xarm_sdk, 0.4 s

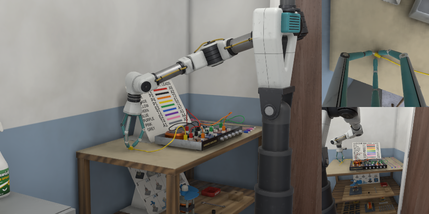R 685 -7 865, 15 -2 -99, -97 20 -15, 22, tips 0 -18 199, 16 9 200, -15 9 199. Base. Camera -606 1649 1345, 55 -82 -15, -83 -56 0
arm.set_servo_cartesian([684.7, -6.8, 864.7, -171.4, 0.5, -101.8])
arm.set_gripper_position(109)
arm.move_thumb(0.0, -17.7, 199.4)
arm.move_index(15.7, 8.8, 199.5)
arm.move_middle(-14.9, 8.7, 198.9)
base.move(0.0, 0.0, 0.0)

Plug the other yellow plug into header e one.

arm.set_servo_cartesian([684.8, -15.8, 858.0, -171.5, 0.6, -99.2])
arm.move_thumb(0.0, -18.0, 199.5)
arm.move_index(15.1, 9.1, 199.6)
arm.move_middle(-15.1, 9.0, 199.0)
